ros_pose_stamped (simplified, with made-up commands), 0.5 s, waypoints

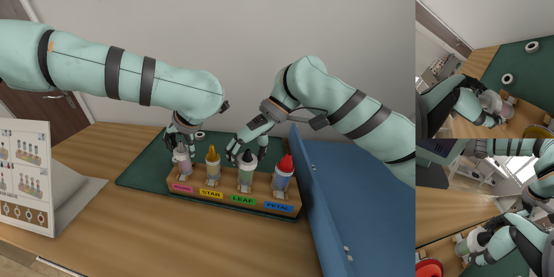R 515 10 1008, -1 1 -100, -40 92 1, 53, tips 13 7 104, 18 72 105, 4 72 105. L 519 185 1009, 0 0 -100, -36 -93 0, 54, tips 13 -6 105, 18 -72 105, 3 -72 105. Base. Head 14 21. Camera 223 22 1275, 79 23 -57, 24 -97 -6
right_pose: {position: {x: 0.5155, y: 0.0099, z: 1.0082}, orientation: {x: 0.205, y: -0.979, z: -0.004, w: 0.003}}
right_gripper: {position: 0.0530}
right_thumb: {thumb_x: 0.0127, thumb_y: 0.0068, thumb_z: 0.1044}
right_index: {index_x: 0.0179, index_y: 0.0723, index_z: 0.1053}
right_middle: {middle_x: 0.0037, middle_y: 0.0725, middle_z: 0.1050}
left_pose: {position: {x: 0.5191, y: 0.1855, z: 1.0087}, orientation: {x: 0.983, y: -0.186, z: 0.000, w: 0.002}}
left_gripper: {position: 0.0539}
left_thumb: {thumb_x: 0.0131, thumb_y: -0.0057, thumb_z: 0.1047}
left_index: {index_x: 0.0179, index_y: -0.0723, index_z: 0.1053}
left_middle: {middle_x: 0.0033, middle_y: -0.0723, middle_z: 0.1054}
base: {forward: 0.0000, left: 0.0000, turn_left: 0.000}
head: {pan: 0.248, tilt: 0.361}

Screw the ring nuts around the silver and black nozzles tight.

right_pose: {position: {x: 0.5145, y: 0.0109, z: 1.0089}, orientation: {x: 0.215, y: -0.977, z: 0.001, w: 0.002}}
right_gripper: {position: 0.0280}
right_thumb: {thumb_x: 0.0147, thumb_y: 0.0385, thumb_z: 0.0975}
right_index: {index_x: 0.0169, index_y: 0.0501, index_z: 0.1023}
right_middle: {middle_x: 0.0038, middle_y: 0.0597, middle_z: 0.1031}
left_pose: {position: {x: 0.5186, y: 0.1855, z: 1.0095}, orientation: {x: 0.985, y: -0.174, z: -0.001, w: 0.001}}
left_gripper: {position: 0.0312}
left_thumb: {thumb_x: 0.0132, thumb_y: -0.0126, thumb_z: 0.1047}
left_index: {index_x: 0.0180, index_y: -0.0655, index_z: 0.1053}
left_middle: {middle_x: 0.0033, middle_y: -0.0662, middle_z: 0.1054}
base: {forward: 0.0001, left: 0.0000, turn_left: 0.000}
head: {pan: 0.247, tilt: 0.359}
